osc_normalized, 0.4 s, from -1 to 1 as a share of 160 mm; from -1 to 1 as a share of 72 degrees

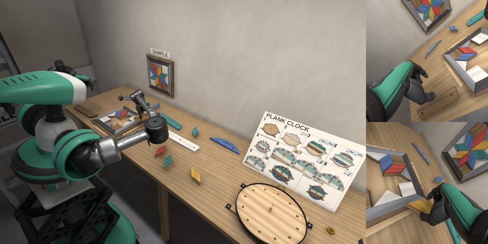R 548 42 81, 0 -1 -100, 78 63 -1, 21, tips 15 22 124, 15 71 125, 6 45 63, -10 42 56, -22 42 51. L 403 415 186, 1 0 -100, -100 0 -1, 28, tips 15 -17 124, 15 -77 126, 6 -43 74, -10 -40 66, -22 -39 59. Base. Camera -97 -832 764, 64 52 -57, 64 -77 2

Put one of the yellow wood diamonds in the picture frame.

[-0.095, 0.613, -0.043, -0.001, 0.006, 0.058, 0.89, 0.000, 0.000, 0.000, 0.000, 0.000, 0.000, 0.000, 0.000, 0.000, 0.000, 0.000, 0.000, 0.000, 0.000, 0.000, 0.002, 0.000, -0.002, 0.000, 0.000, 0.000, 0.40, 0.000, 0.000, 0.000, 0.000, 0.000, 0.000, 0.000, 0.000, 0.000, 0.000, 0.000, 0.000, 0.000, 0.000, 0.000, 0.000, 0.000, 0.000]
